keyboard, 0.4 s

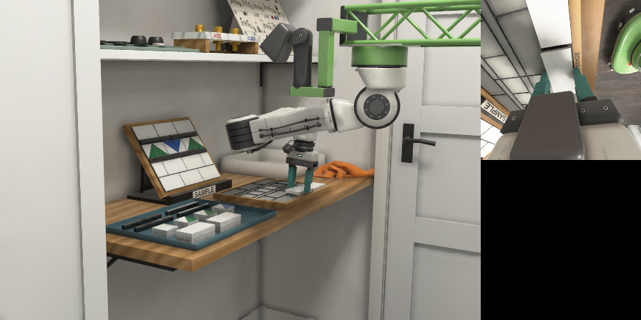R 197 398 1925, -9 100 0, 85 8 -52, 48. Base. Camera 438, 0 16 99, 100 -1 0

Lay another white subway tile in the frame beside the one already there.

> d2 f4 w1 l3 x10
